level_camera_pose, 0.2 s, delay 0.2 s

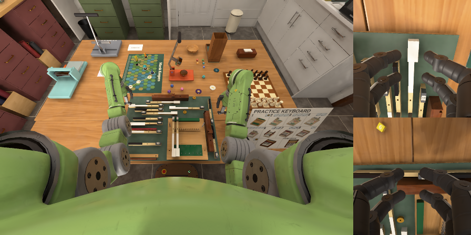R 280 632 377, 0 100 0, 0 0 -100, 21, tips 18 -18 146, 18 18 147, -18 18 147, -18 -18 147. L -336 679 478, 1 100 -1, 0 1 100, 30, tips 18 23 146, 18 -23 147, -18 -23 146, -18 23 147. Base. Head 0 63. Camera 1566, 0 89 45, 100 0 0
R570658344500600500500500400021t500500500i500500500m500500500r500500500 L416670369501600499500501600030t500500500i500500500m500500500r500500500 B500500500 E500500

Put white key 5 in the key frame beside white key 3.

L416675370499600500500500600030r500501500 E500499
